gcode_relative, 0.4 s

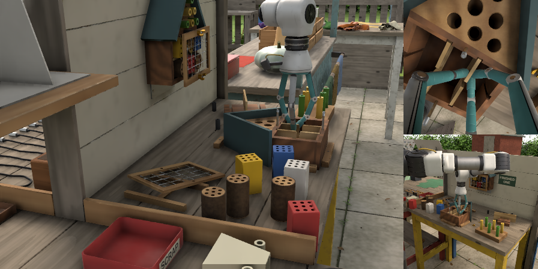R 384 -311 916, -1 2 -100, -44 -90 -1, 1, tips 0 -10 198, 3 3 199, -4 3 198. Base. Camera 738 821 1310, -9 -94 -34, -99 10 -2

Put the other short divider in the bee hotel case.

G91 G1 X-0.4 Y0.0 Z5.2 A0.0 B0.0 C0.0 S8.5
M100 (thumb) 0.0 -6.6 3.3
M100 (index) 8.0 4.9 5.0
M100 (middle) -7.7 5.0 4.7
